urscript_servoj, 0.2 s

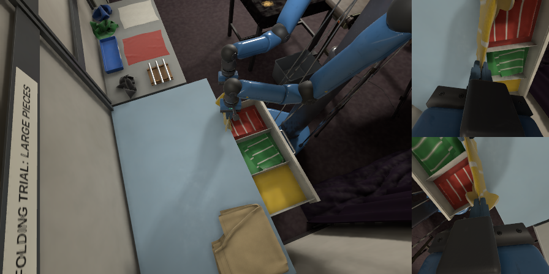R joints -21 11 94 12 -97 -55, 483 -7 972, 4 24 -97, 98 -19 0, 3. L joints -12 14 91 0 -105 -89, 507 126 968, -1 0 -100, -98 19 1, 6. Torso joints 827. Base. Camera 691 596 1826, -5 -41 -91, -98 20 -4
servoj([-0.3748, 0.1939, 1.6371, 0.2128, -1.6951, -0.9644]) # right
rq_move(248) # right
servoj([-0.2076, 0.2366, 1.5888, -0.0025, -1.8315, -1.5553]) # left
rq_move(238) # left
set_torso([0.827])
set_base([0.000, 0.000, 0.0000])

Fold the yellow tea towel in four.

rq_move(240) # right
servoj([-0.2073, 0.2348, 1.5917, -0.0020, -1.8279, -1.5548]) # left
rq_move(255) # left
set_base([0.000, 0.000, -0.0002])
